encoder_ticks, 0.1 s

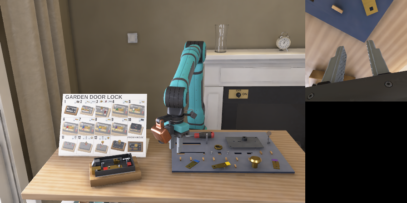R joints 11 9 95 -1 76 35, 732 -133 106, 0 -1 -100, 72 70 -1, 34. Camera 1788 -126 681, -94 -9 -33, -8 100 -3
2174,2151,3127,2042,2911,2444,34

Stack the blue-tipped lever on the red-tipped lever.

2119,2128,3183,2051,2880,2414,34
